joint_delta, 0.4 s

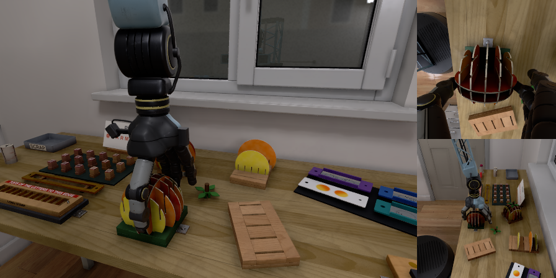R joints 31 43 3 125 -16 13 11, 501 -244 70, -2 -1 -100, 92 -40 -2, 114, tips 0 -72 176, 30 95 176, 0 66 178, -30 95 177. Torso joints 596. Camera 87 -297 344, 93 -10 -34, -11 -99 0

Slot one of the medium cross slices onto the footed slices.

R499504498499500497500487t500502500i500500500m500496500r500500500
